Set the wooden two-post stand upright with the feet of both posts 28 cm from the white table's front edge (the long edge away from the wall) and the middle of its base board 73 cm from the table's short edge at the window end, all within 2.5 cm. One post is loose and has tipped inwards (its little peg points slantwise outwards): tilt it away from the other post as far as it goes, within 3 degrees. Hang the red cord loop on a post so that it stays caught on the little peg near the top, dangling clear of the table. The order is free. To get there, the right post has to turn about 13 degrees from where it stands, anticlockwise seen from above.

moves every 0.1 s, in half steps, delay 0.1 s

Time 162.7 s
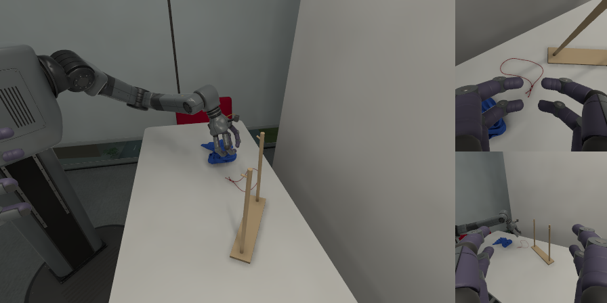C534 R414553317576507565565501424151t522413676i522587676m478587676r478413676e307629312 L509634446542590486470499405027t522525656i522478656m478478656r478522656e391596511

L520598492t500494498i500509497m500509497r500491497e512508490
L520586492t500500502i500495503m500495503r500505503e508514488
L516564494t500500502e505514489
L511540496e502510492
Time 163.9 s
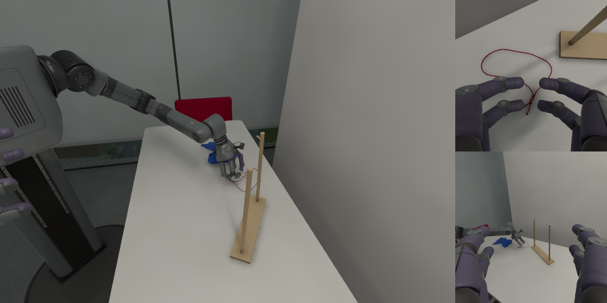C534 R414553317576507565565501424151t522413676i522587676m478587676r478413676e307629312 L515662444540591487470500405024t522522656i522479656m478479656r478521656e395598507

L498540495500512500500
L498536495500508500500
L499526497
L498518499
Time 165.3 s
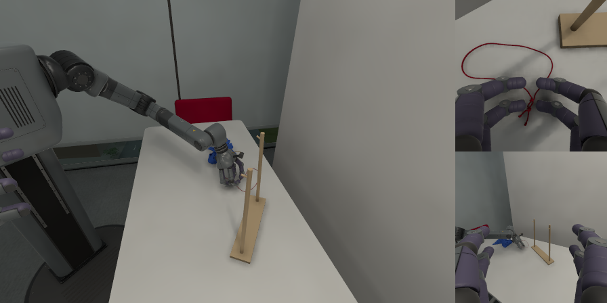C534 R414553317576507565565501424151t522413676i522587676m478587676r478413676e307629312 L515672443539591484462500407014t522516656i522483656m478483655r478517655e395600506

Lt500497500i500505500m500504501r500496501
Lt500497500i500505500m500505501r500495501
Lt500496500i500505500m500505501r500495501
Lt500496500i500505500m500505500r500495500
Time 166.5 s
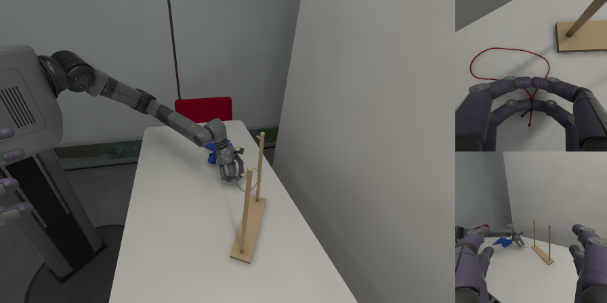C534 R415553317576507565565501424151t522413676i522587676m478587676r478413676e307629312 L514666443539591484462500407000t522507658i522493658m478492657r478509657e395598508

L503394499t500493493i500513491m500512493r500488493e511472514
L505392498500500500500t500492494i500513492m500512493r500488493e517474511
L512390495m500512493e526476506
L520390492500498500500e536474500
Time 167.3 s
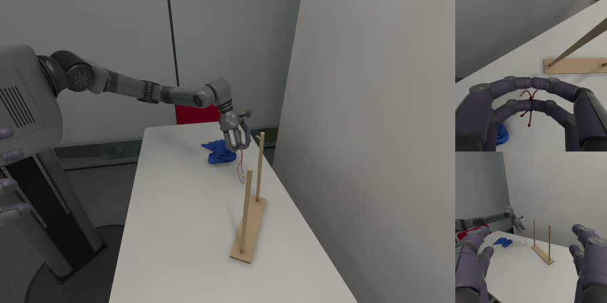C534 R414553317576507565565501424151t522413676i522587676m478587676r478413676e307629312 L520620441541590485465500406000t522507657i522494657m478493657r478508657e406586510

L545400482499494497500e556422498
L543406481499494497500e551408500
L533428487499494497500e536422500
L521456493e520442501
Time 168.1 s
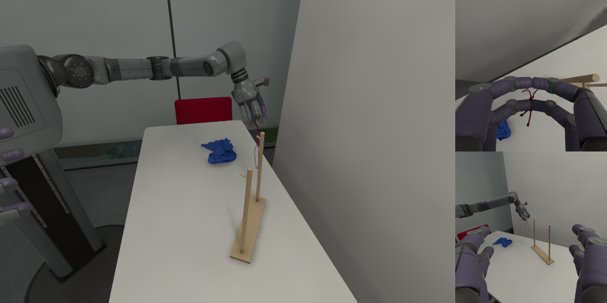C534 R414553317576507565565501424151t522413676i522587676m478587676r478413676e307629312 L534590435544589487472500404000t522507657i522494657m478493657r478508657e422557509

L518462491498496499500
L520456490498496499500
L523454489499496497500
L523452489
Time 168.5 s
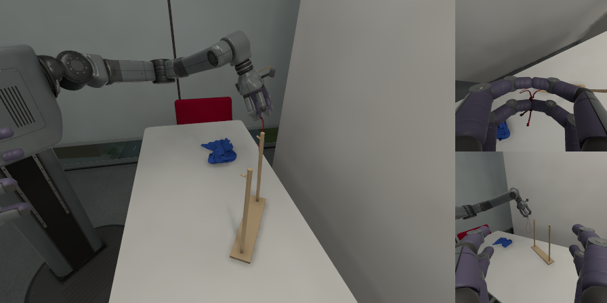C534 R414553317576507565565501424151t522413676i522587676m478587676r478413676e307629312 L538581434545588488474500403000t522507657i522494657m478493657r478508657e428562504

L528442485501496498500
L532432480500494496500
L531428468500494496500
L523434444499494497500
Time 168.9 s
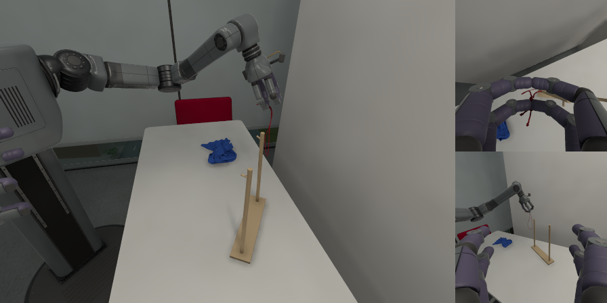C534 R414553317576507565565501424151t522413676i522587676m478587676r478413676e307629312 L544569430547587489477500403000t522507657i522494657m478493657r478508657e437566492

L511446418
L497470410501498498500
L487490416
L488498438e512498470
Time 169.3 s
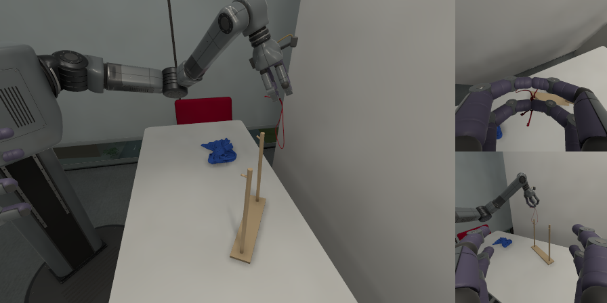C534 R414553316576507565565501424151t522413676i522587676m478587676r478413676e307629312 L547557415548587490480500402000t522507657i522494657m478493657r478508657e447565475

L493500463e506500483
L496500485e503498495
Le500500500
hold
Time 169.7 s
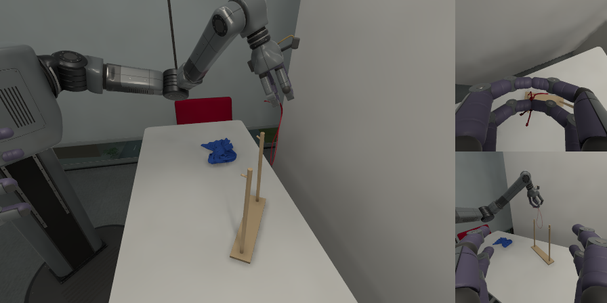C534 R414553317576507565565501424151t522413676i522587676m478587676r478413676e307629312 L545557405549587490480500402000t522507657i522494657m478493657r478508657e449565470

hold
hold
hold
hold
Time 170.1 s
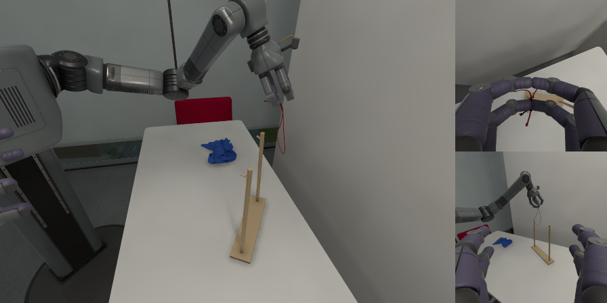C534 R414553317576507565565501424151t522413676i522587676m478587676r478413676e307629312 L545557405549587490480500402000t522507657i522494657m478493657r478508657e449565470

hold
hold
hold
hold
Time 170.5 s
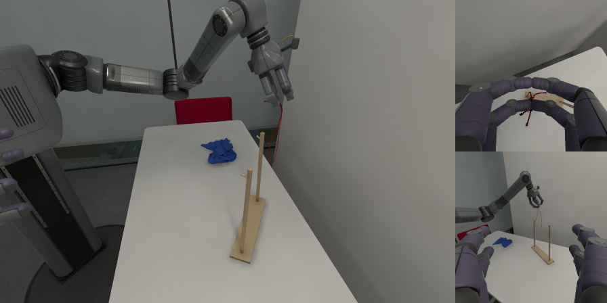C534 R414553317576507565565501424151t522413676i522587676m478587676r478413676e307629312 L545557405549587490480500402000t522507657i522494657m478493657r478508657e449565470

hold
hold
hold
hold
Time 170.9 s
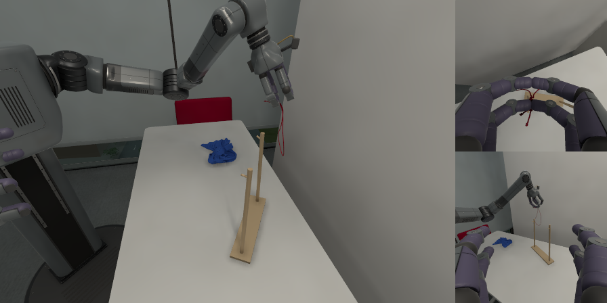C534 R414553317576507565565501424151t522413676i522587676m478587676r478413676e307629312 L545557405549587490480500402000t522507657i522494657m478493657r478508657e449565470

hold
hold
hold
hold
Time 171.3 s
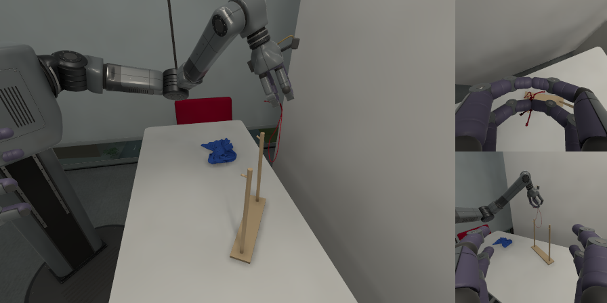C534 R414553317576507565565501424151t522413676i522587676m478587676r478413676e307629312 L545557405549587490480500402000t522507657i522494657m478493657r478508657e449565470

L485504504
L468510507
L450516511
L438524514
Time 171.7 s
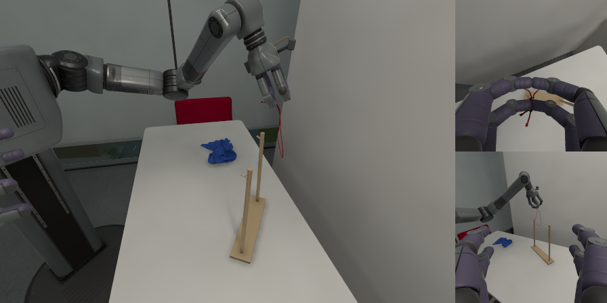C534 R415553316576507565565501424151t522413676i522587676m478587676r478413676e307629312 L542558406549587490480500402000t522507657i522494657m478493657r478508657e447566473

L438538514
L450552511
L471562508
L490568506e473508538
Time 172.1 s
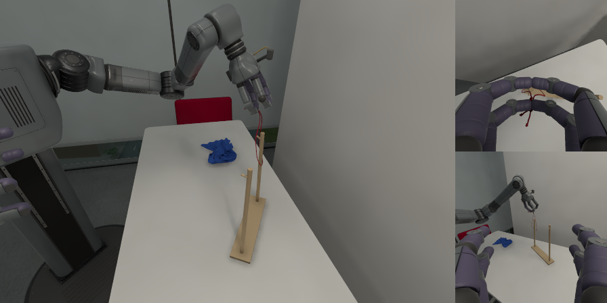C534 R414553317576507565565501424151t522413676i522587676m478587676r478413676e307629312 L529566409550586490480500402000t522507657i522494657m478493657r478508657e440571485

L501568503e479504530
L506562501
L512544499
L516530499
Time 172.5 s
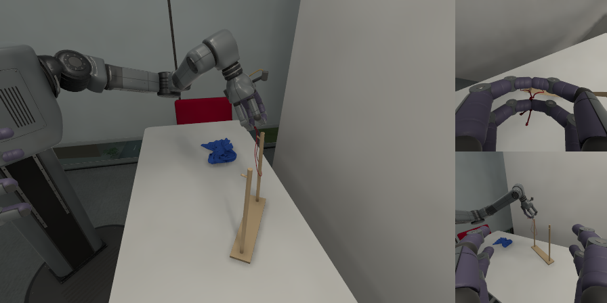C534 R414553317576507565565501424151t522413676i522587676m478587676r478413676e307629312 L529581410549587490480500402000t522507657i522494657m478493657r478508657e435572491

L514520498
L512514497
L507506499
hold
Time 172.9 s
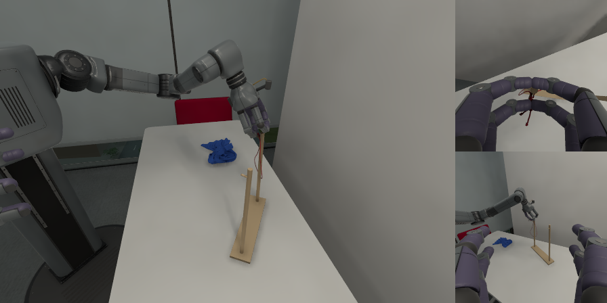C534 R414553317576507565565501424151t522413676i522587676m478587676r478413676e307629312 L532586409549587490480500402000t522507657i522494657m478493657r478508657e435574490

hold
hold
hold
hold
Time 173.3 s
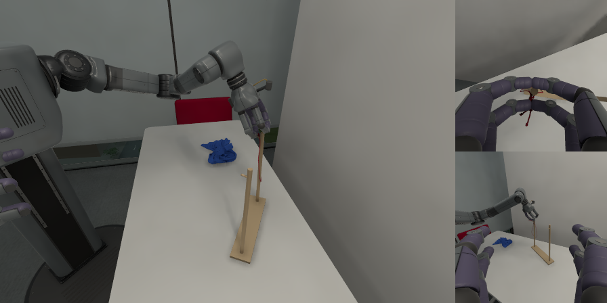C534 R414553317576507565565501424151t522413676i522587676m478587676r478413676e307629312 L532586409549587490480500402000t522507657i522494657m478493657r478508657e435574490

hold
hold
hold
hold
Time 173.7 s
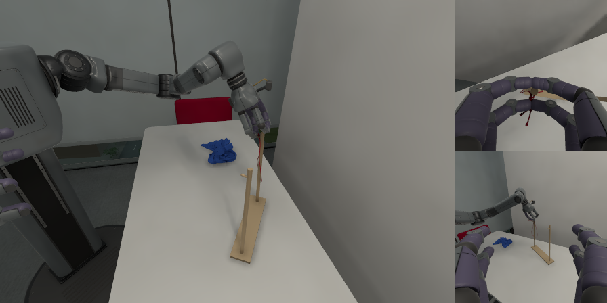C534 R414553317576507565565501424151t522413676i522587676m478587676r478413676e307629312 L532586409549587490480500402000t522507657i522494657m478493657r478508657e435574490

hold
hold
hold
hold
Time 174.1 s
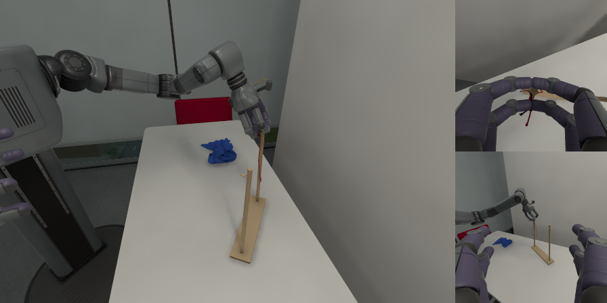C534 R414553317576507565565501424151t522413676i522587676m478587676r478413676e307629312 L532586409549587490480500402000t522507657i522494657m478493657r478508657e435574490

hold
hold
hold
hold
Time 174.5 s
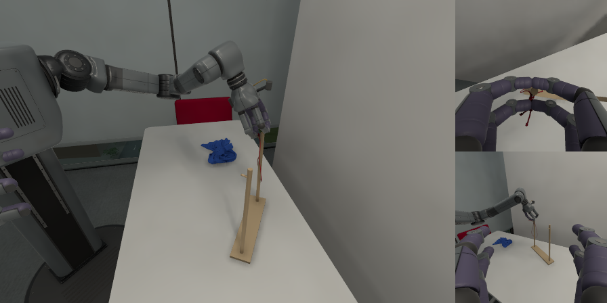C534 R414553317576507565565501424151t522413676i522587676m478587676r478413676e307629312 L532586409549587490480500402000t522507657i522494657m478493657r478508657e435574490

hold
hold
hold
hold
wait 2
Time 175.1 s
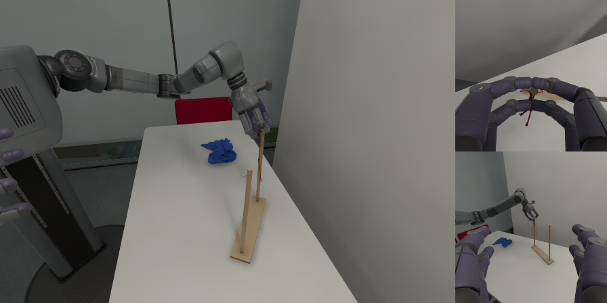C534 R414553317576507565565501424151t522413676i522587676m478587676r478413676e307629312 L532586409549587490480500402000t522507657i522494657m478493657r478508657e435574490

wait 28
Lt500497497i500506495m500506495r500493495
L500500500t500507499i500494498m500494498r500505498
Lt500515501i500485499m500486499r500513499
Lt500514500i500484500m500484500r500515500
hold
Lm500495500r500505500
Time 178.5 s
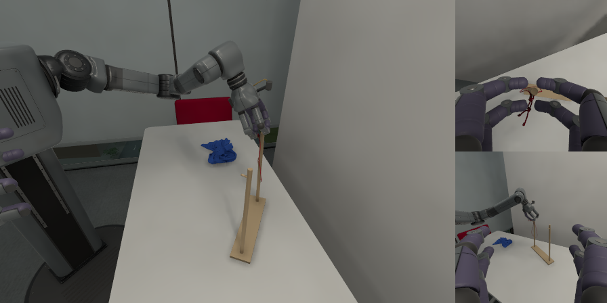C534 R414553317576507565565501424151t522413676i522587676m478587676r478413676e307629312 L532586409549587490480500402018t522520657i522482656m478482656r478518656e435574490

hold
hold
hold
L500500500
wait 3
L498500499
L485494504499502497500
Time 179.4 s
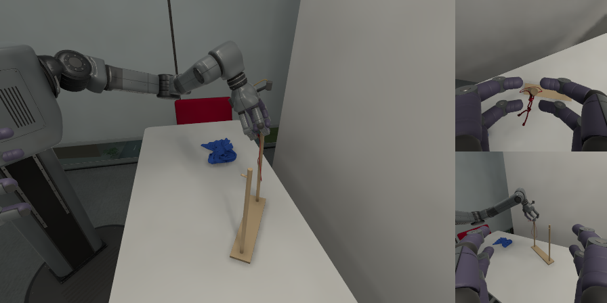C534 R414553317576507565565501424151t522413676i522587676m478587676r478413676e307629312 L532586409549587490480500402027t522523656i522477656m478477656r478523656e435574490

L470488507497502492500
L468488507495502491500
L472494502496502494500
L479498498496502494500e480474532
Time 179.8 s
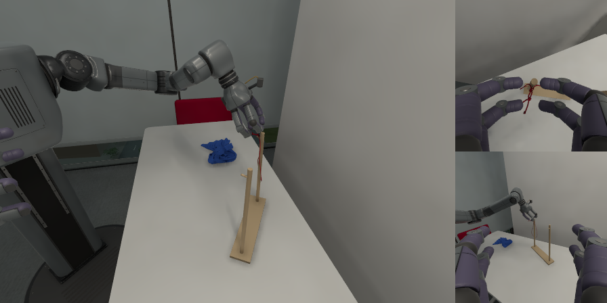C534 R414553317576507565565501424151t522413676i522587676m478587676r478413676e307629312 L527584410553584487479499402027t522523656i522477656m478477656r478523656e431571497

L481500498496502494500e478462536
L480500499497504496500e479458534
L478498500497504496500
L477498498496502494500e477470529
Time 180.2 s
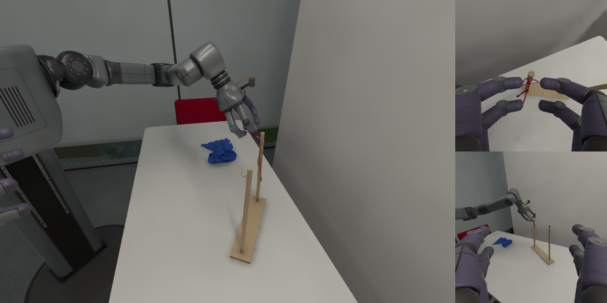C534 R414553317576507565565501424151t522413676i522587676m478587676r478413676e307629312 L522584410556581484476498403027t522523656i522477656m478477656r478523656e427564504

L479498498496502494500e481476522
L477502493496504494500e481500515
L472506489495504491500
L469510487495504488500
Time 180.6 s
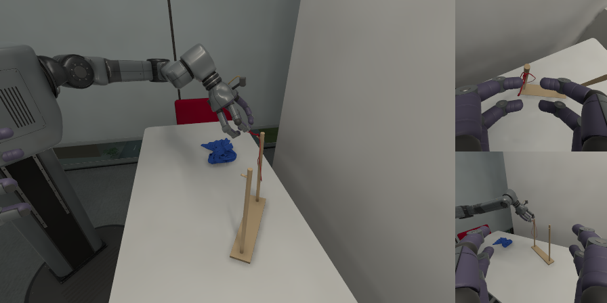C534 R414553317576507565565501424151t522413676i522587676m478587676r478413676e307629312 L517584408560578481474496403027t522523656i522477656m478477656r478523656e422560509

L469510487495504488500
L469510487495504488500
L468514484494504486500
L460522472490508480500
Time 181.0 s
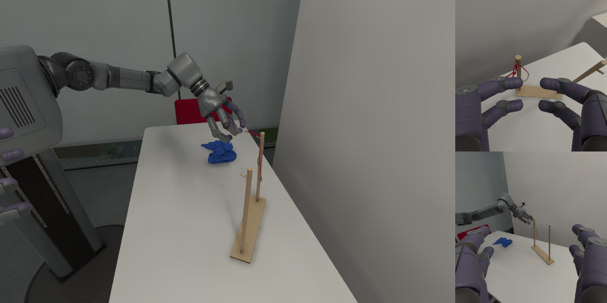C534 R414553317576507565565501424151t522413676i522587676m478587676r478413676e307629312 L510586405566571476471494405027t522523656i522477656m478477656r478523656e416575509

L458528459485510471500
L465532452484510468500
L477534447483512467500e435568488
L490536444483512467500
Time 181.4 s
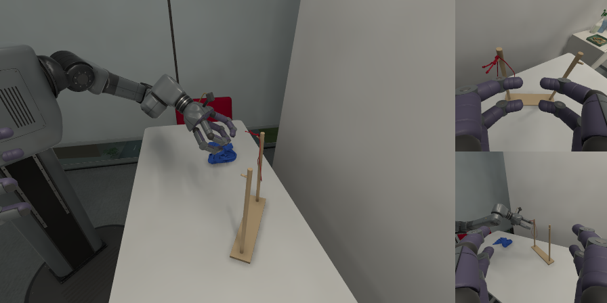C534 R414553317576507565565501424151t522413676i522587676m478587676r478413676e307629312 L503592396577553464463492408027t522523656i522477656m478477656r478523656e404590509

L497536443484512465500
L499538442484514465500
L502538441483514467500
L505538440484512468500e438582432
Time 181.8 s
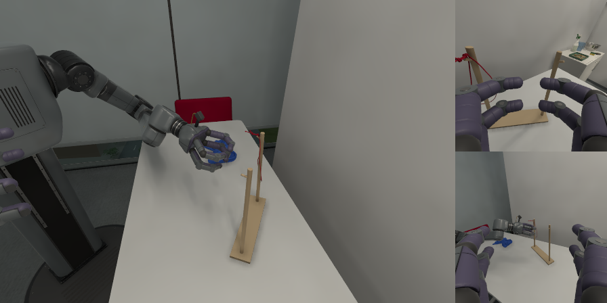C534 R414553317576507565565501424151t522413676i522587676m478587676r478413676e307629312 L503598384583528452452491412027t522523656i522477656m478477656r478523656e391605503

L507538439485512471500
L515538436486512473500
L523538435489510477500
L522532442492508485500
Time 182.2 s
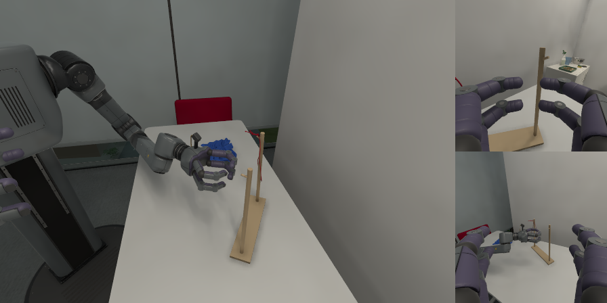C534 R414553317576507565565501424151t522413676i522587676m478587676r478413676e307629312 L505605371583505444445494417027t522523656i522477656m478477656r478523656e379622485

L519522456494506490500
L511512477496504494500e479522439
L504506493e486510469
L501500498498500499500e498502495
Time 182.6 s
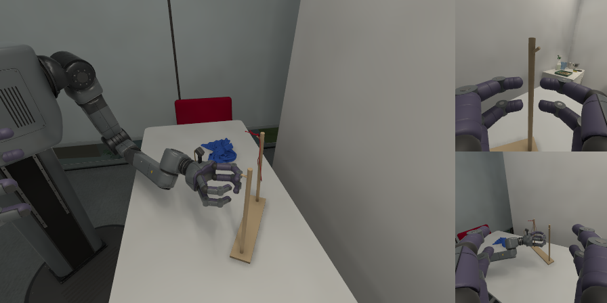C534 R414553316576507565565501424151t522413676i522587676m478587676r478413676e307629312 L508610363581497441441495419027t522523656i522477656m478477656r478523656e372631466

Le504500502
hold
hold
L507498495
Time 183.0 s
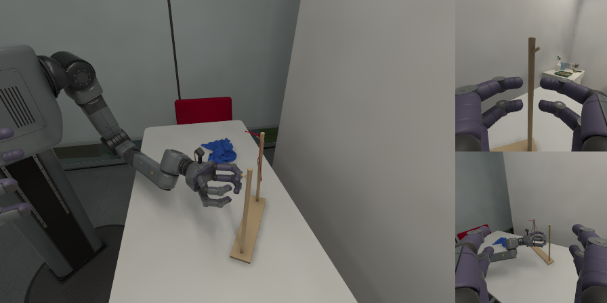C534 R414553317576507565565501424151t522413676i522587676m478587676r478413676e307629312 L509610363581497441441494419027t522523656i522477656m478477656r478523656e372631465

L518498486
L530498479
L538498472
L535498473
